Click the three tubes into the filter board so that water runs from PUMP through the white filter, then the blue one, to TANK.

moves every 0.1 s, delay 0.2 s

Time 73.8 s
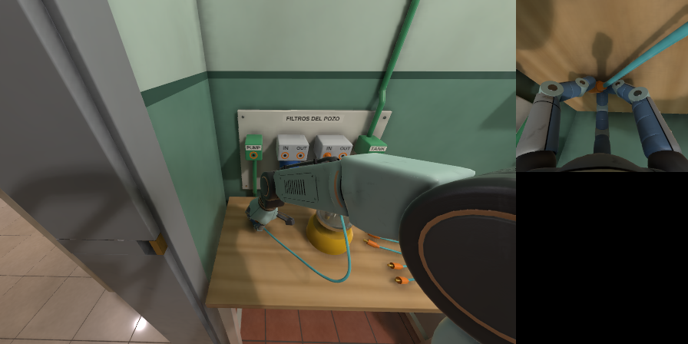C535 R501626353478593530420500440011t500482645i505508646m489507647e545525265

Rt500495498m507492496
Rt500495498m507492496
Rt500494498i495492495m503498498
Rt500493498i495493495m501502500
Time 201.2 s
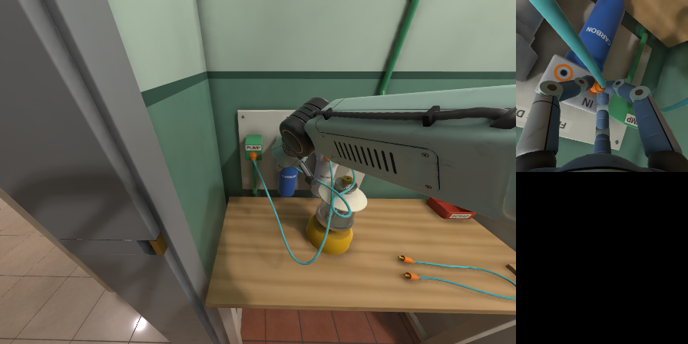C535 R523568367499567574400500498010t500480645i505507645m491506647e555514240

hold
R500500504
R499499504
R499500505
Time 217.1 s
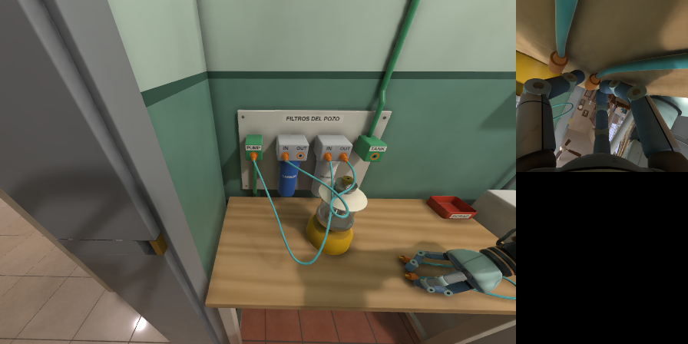C535 R612627304423564501499500400018t500465646i503502644m490505647e598538267

Ri503501501
R499501500501500499500i504501502
R498501501501500497500i505501502
R497501501501500496500i507501503
Ri507501503
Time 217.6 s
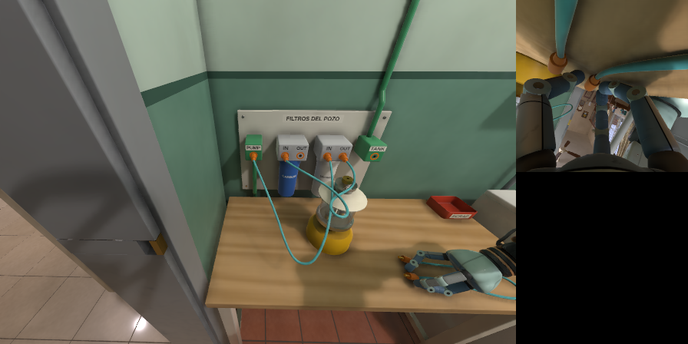C535 R612627304424565501499501400018t500465646i503502644m490506647e597538267

R499501500i507500503
hold
hold
R499502500503500501500i506500503
R499503500504500501500
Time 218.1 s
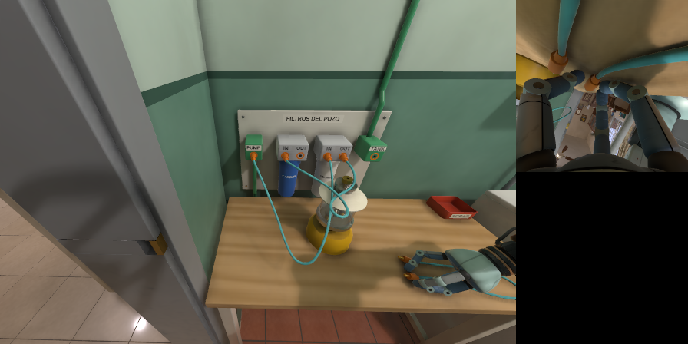C535 R611627304426567502499501400018t500465646i504502644m490506647e596536267

R499503500503500500500
Ri506500502
Ri506500502
hold
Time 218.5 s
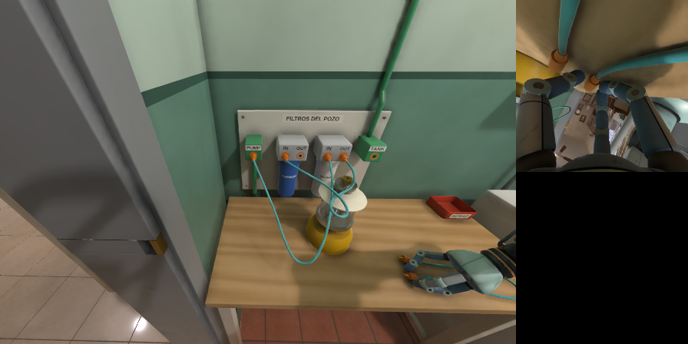C535 R612627304426567504499505400018t500465646i503502644m490506647e596536266

Rt500508501
R499502501t500505502
Rt500512498i505500502
Rt500514496i505500502
Rt500515495
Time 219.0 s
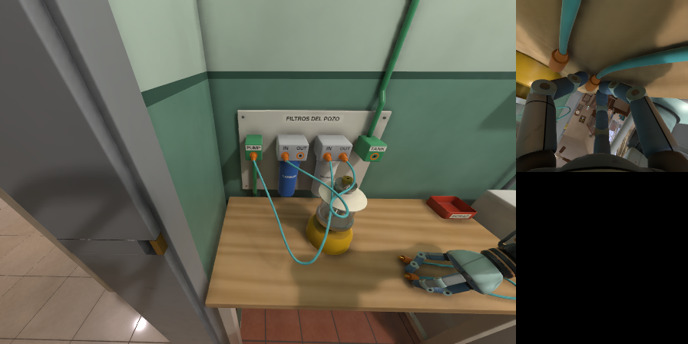C535 R612627304426568504499505400014t500470648i503502644m490506647e596535266

Rt500514495
Rt500514495
Rt500514495
hold
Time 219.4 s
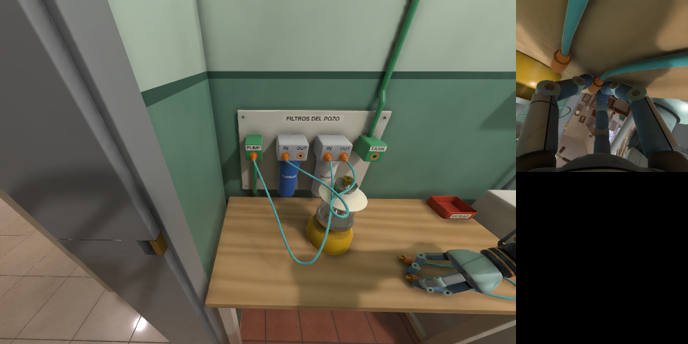C535 R612627305426568504499505400011t500477646i503505645m490506648e596535266

Rt500512495
Rt500511495
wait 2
R499502499499499497500t500507497i503498501
R499502499497497493500
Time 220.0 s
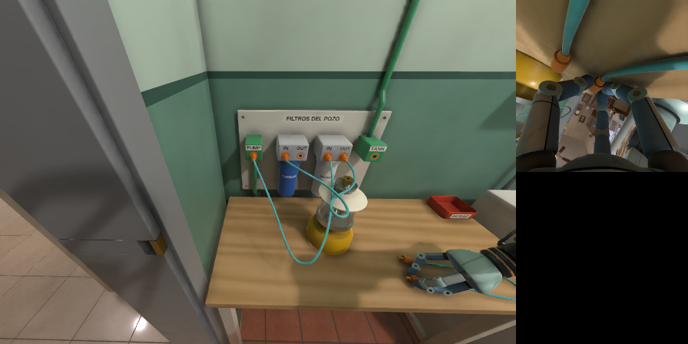C535 R611627305426568504499505400011t500479646i503506645m489507648e596535266

R498502500497496492500
R499502501497496493500
R499503500i502496500m503496498
R499503500t500506498i501497500
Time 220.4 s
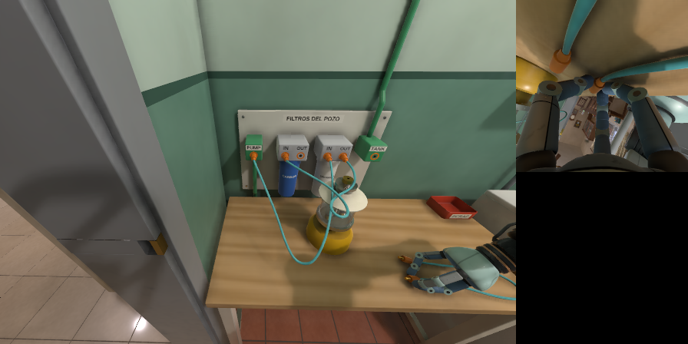C535 R611627305432573500503503400012t500479646i503507646m489507648e593534266

hold
R500503500
hold
hold
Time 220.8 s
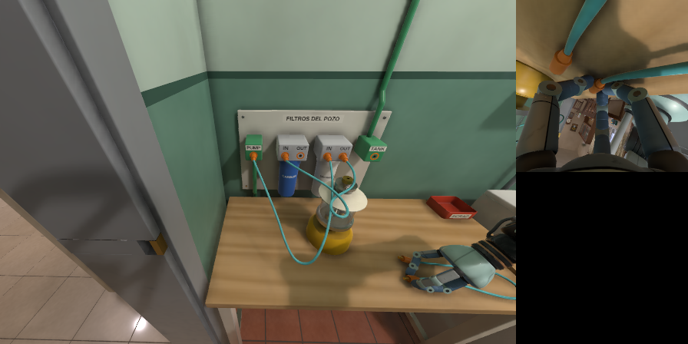C535 R611627305434575498505501400012t500479646i503507645m489507648e591533266

R500490502500503497500
R501477503500508496500
R502474503500516500500i499496499
R504478504501523505500
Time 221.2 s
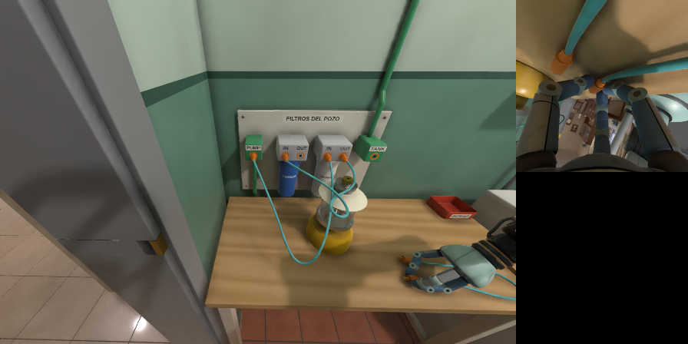C535 R611626305435576499503501400012t500479646i504508646m489507648e590532265

R505481504502527508500i498496498m502496498
R504482504504528509500
R504483505506527509500
R505483505508527509500
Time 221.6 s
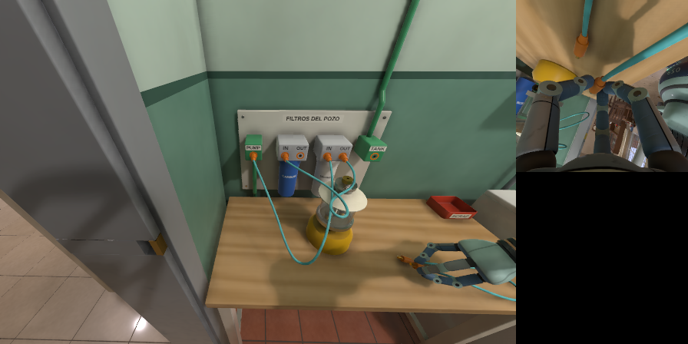C535 R612616307435573520472501404012t500479646i504508646m490507647e587527259

R505483506509527508500
R504484507510527506500
R504485508511527503500
R505485508511527501500
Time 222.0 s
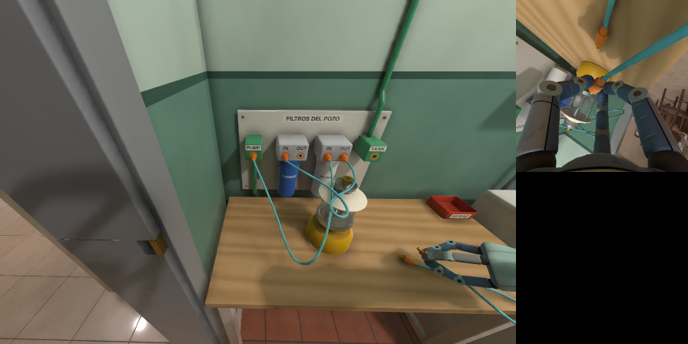C535 R615608311441561553436505423012t500479646i504508646m490507647e583523253

R505484510511526500500
R504483512510526498500
R504483514509527495500
R504483515508528494500
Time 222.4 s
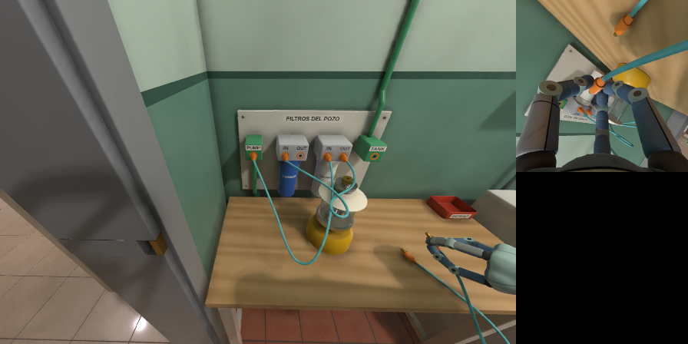C535 R617601316467548582411513456012t500479646i504508646m489507647e572517247

R505483518505528494500
R505482520502528494500
R503481522497528497500
R502481523494527501500
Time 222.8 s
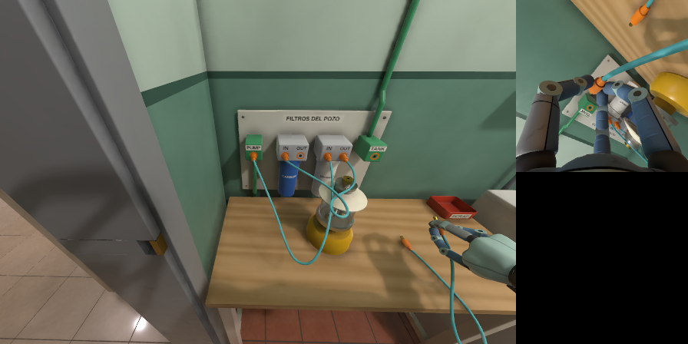C535 R621593323507539592403523498012t500479646i504508646m489507647e555514240

R500481525492525505500
R498484525491524509500
R495484524492524512500
R494486522493524514500
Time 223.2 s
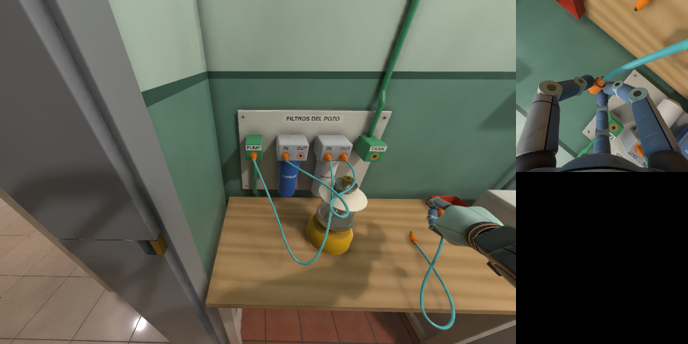C535 R623586332541546579409523534012t500479646i504508646m489507647e546512229

R493487522492520516500
R490490521491513517500
R487492518490501516500
R487494515491490513500
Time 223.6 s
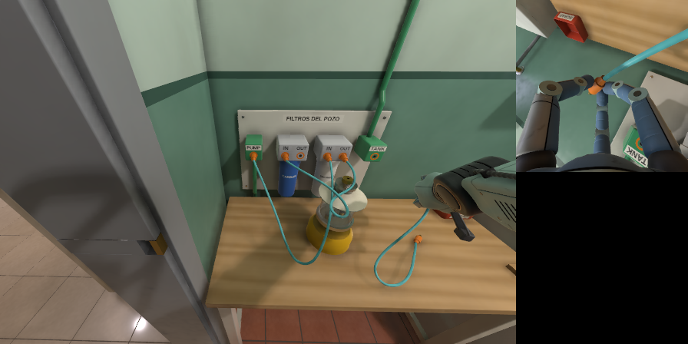C535 R621580341553564556421511561012t500479646i504508646m489507647e552512232

R486495513494482509500
R484495512496477506500
R481494512499474503500
R479495513501473501500
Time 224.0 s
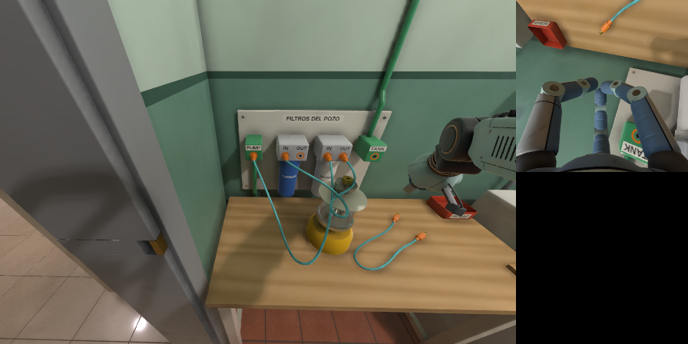C535 R614578348533579551414503551005t500485644i504504645m490503646e555513239

R477496512503475500500
R475497511504480500500
R476497509503487500500
R479497507501492500500
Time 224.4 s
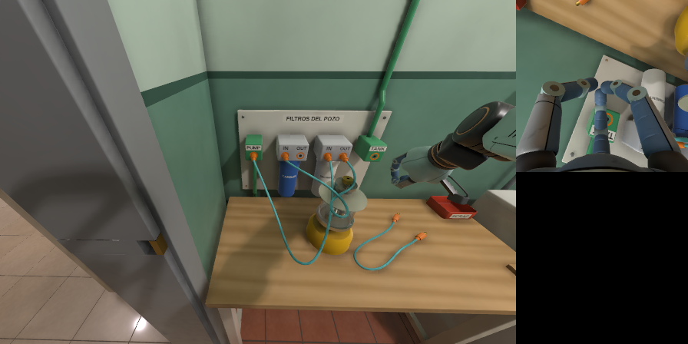C535 R604576353509580560401500515005t500485644i504504645m490503646e556514241

R488498504
hold
hold
hold
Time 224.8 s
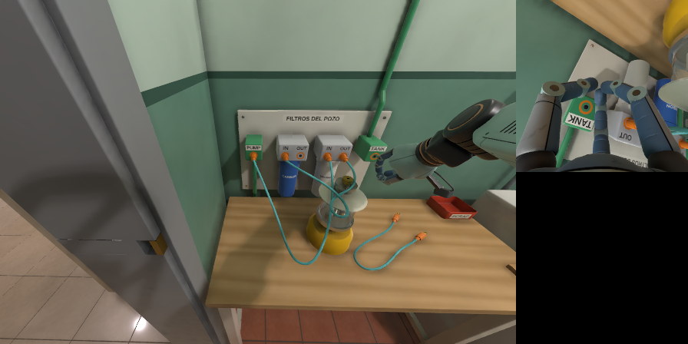C535 R596575356501578562400500502005t500485644i504504645m490503646e556514241

R513505500500501500500
R526510500501504500500
R534516502501512500500
R535520503502519499500
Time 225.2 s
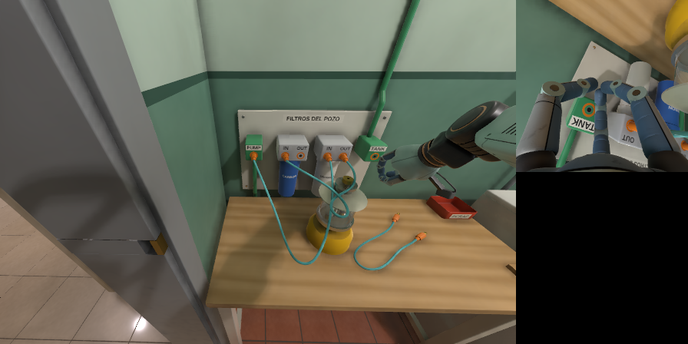C535 R599576357502578562400500503005t500485644i504504645m490503646e556514241

R530521503502522499500
R525522502502522499500
R519519502502520498500
R514517502502517499500
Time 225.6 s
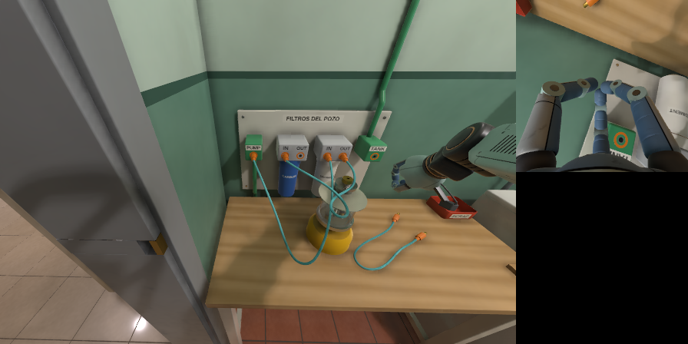C535 R614584358519577561405500530005t500485644i504504645m490503646e559515246

R512516503502515499500
R511516503501514499500
R511516502501513499500
R511518502501513500500
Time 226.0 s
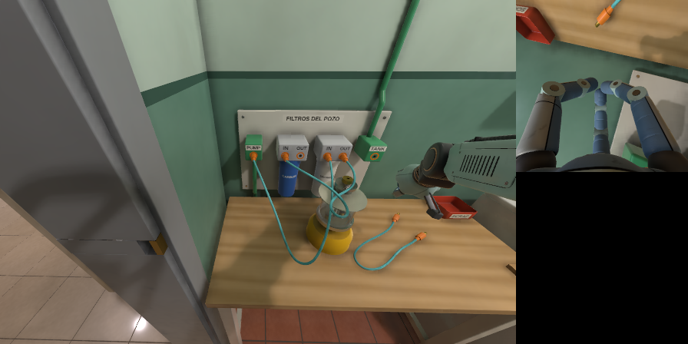C535 R620592359535575556415501552005t500485644i504504645m490503646e560517249

R510520502501512500500
R510523503501511499500
R510527502501509499500
R508529502501506500500
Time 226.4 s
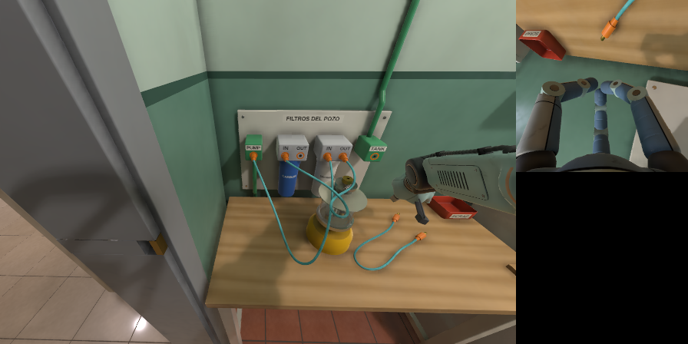C535 R625600359546574550426501567005t500485644i504504645m490503646e562519255

R506526501501504500500
R503520500
R501511500500500500500
R500504500
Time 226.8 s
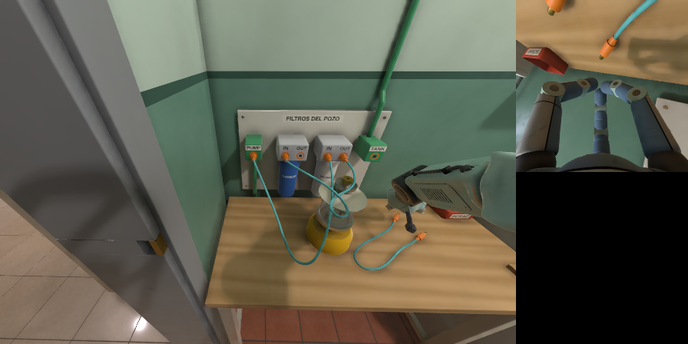C535 R629611360550573547432500573005t500485644i504504645m490503646e565523261

hold
hold
Rt500488502i500498499m502501500
Rt500489502
Rt500489502
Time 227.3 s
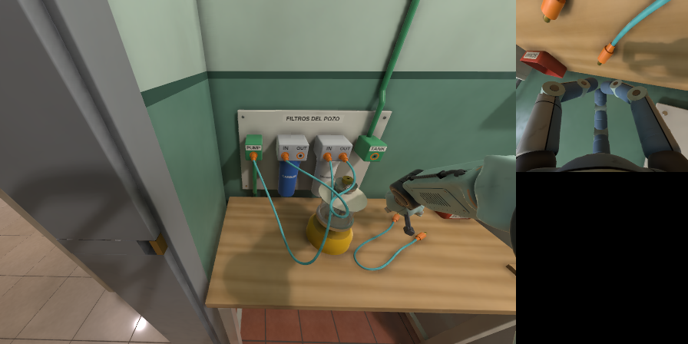C535 R629613360550573547431500573006t500485644i504504645m490503646e566523263

Rt500488501
Rt500490501
hold
hold
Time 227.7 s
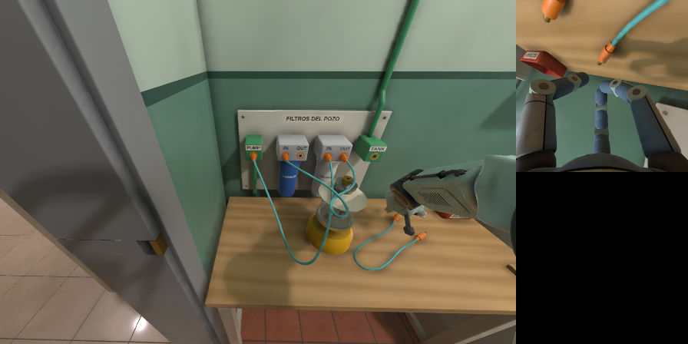C535 R629613360550573547431500573016t500468646i504503645m490504647e566523263

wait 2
R500511501501502500500
R500523502502504500500
R500527502
R500525501
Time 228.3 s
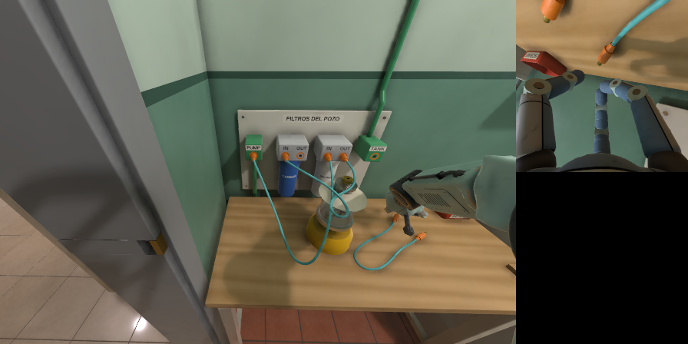C535 R629615360551573547432500574019t500464647i504503645m490504647e566524264

R500519500
R500513500
R500506500
R500502500
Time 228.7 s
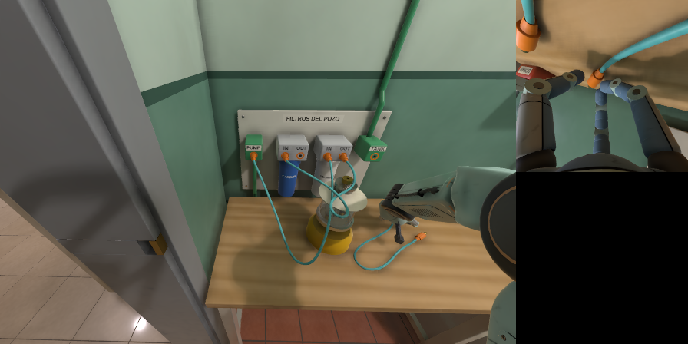C535 R629625360552572546434499575019t500464647i504503645m490504647e568527269

hold
hold
Rt500504503
Rt500509501
Rt500514497
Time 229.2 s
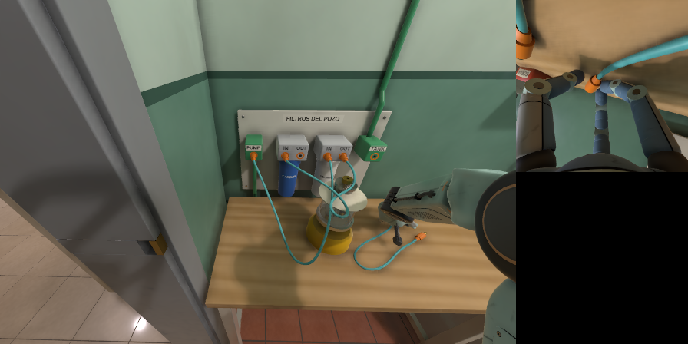C535 R629627360552572546434499575019t500464647i504503645m490504647e568528270

Rt500518494
Rt500516494
Rt500515494i498497499
Rt500515494i498492497m502498499
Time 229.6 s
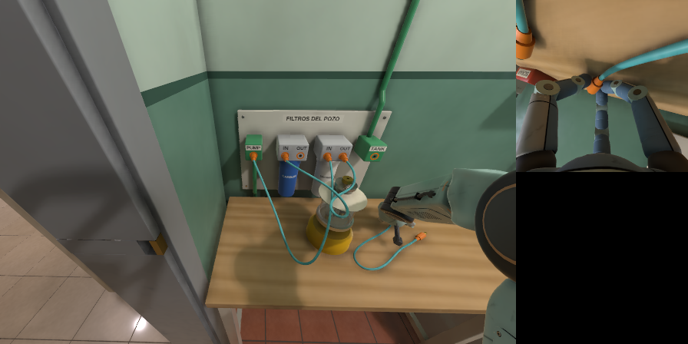C535 R629627360552572546434499575012t500477646i505505645m491506647e568528270

Ri496489495m503495498
Rt500514494i495488494m503492497
Ri496490496m504490497
Rm505488496
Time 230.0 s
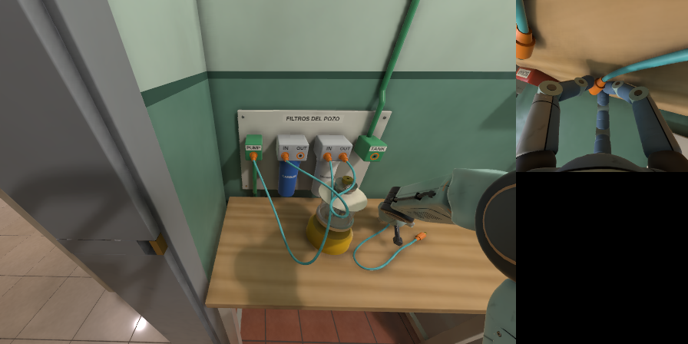C535 R629627360552572546434499575011t500480645i505507645m491508647e568528269

hold
R500500500501500500500
R500501500503501501500m501499499
R501502500504501502500
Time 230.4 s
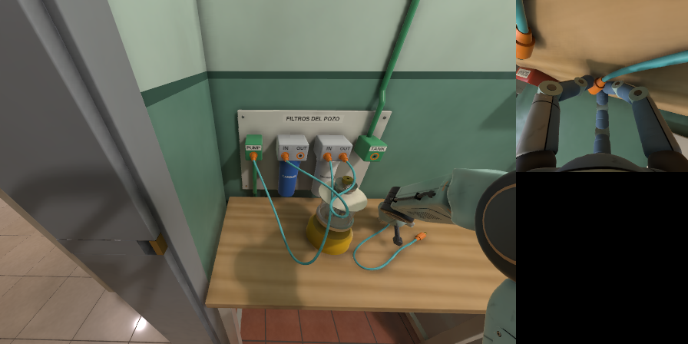C535 R629627361552572546434499575011t500479646i504507645m491506648e568528269

R501503500504500503500
R501503500503500502500i498492497m502497498
Rt500513494
hold
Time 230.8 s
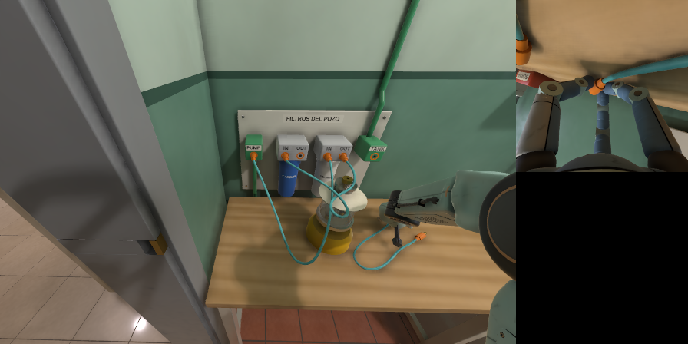C535 R629627361550571550435493575012t500480645i504508645m490508648e568528269

hold
R501503501504500501500
R501504500507500501500
R501504500506500502500
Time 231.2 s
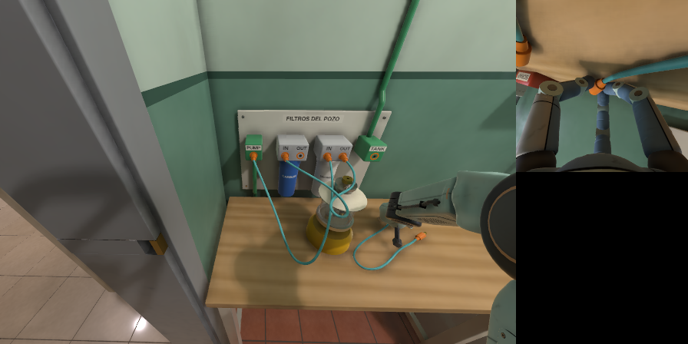C535 R629627361550570551435492575012t500481645i504508645m490508647e568527269

hold
hold
hold
R500501503497503499500
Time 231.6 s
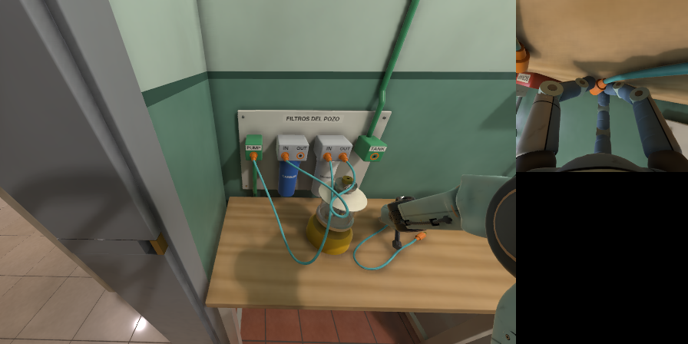C535 R630627361549567556435486575012t500482645i504509645m490509648e569527269

R501499503494506499500m502497499
R501498502493507499500m501497499
R500498501492507498500t500511495
R499498501492507498500m501498499
